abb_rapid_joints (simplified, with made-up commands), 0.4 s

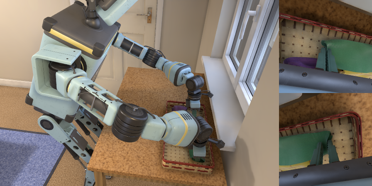R joints 107 35 -106 68 -84 56 -148, 626 -249 779, 13 17 -98, 0 -98 -17, 14. L joints 89 3 -69 52 59 -76 44, 629 13 780, 13 -17 -98, -1 -99 17, 3. Torso joints 416. Base. Camera 435 -918 1561, -10 82 -57, 99 14 2
T_ROB_R: MoveAbsJ [107.3,35.0,-106.2,68.4,-84.1,56.0,-147.5], v10, fine, tool0;
T_ROB_R: g_MoveTo 13.8;
T_ROB_L: MoveAbsJ [89.3,3.5,-68.6,52.2,59.4,-75.8,43.9], v10, fine, tool0;
T_ROB_L: g_MoveTo 2.8;
Set_torso [415.6];
Set_base [0.0,0.0,0.0];

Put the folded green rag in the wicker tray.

T_ROB_R: MoveAbsJ [107.4,35.1,-106.2,68.6,-84.1,55.9,-147.5], v10, fine, tool0;
T_ROB_L: MoveAbsJ [89.3,3.6,-68.6,52.5,59.4,-75.9,44.0], v10, fine, tool0;
T_ROB_L: g_MoveTo 13.8;
Set_base [0.0,0.1,0.0];
